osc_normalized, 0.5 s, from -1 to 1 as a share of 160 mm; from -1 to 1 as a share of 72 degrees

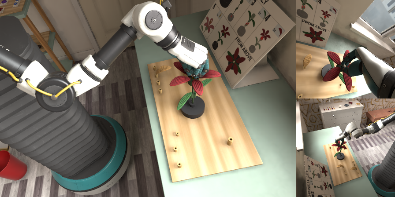R 501 -516 216, -1 0 -100, 65 -76 -1, 4, tips 15 37 125, 23 55 125, 6 57 126, -10 43 57, -22 41 52. Base. Camera 201 -842 712, 23 55 -80, 81 -57 -16

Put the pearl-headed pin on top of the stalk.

[0.002, -0.010, 0.000, 0.000, -0.002, 0.306, 1.00, 0.000, 0.000, 0.000, 0.000, 0.000, 0.000, 0.000, 0.000, 0.000, 0.000, 0.000, 0.000, 0.000, 0.000, 0.000, 0.000, 0.000, 0.000]
